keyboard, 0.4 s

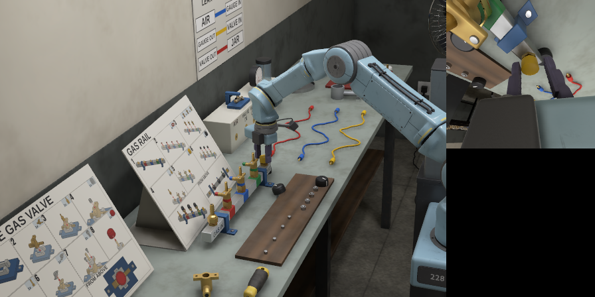R 89 853 1901, 0 100 0, -63 0 78, 35. Base. Camera 925, -2 39 92, 100 5 0

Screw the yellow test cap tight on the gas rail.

> a7 f1 s2 e35 x35
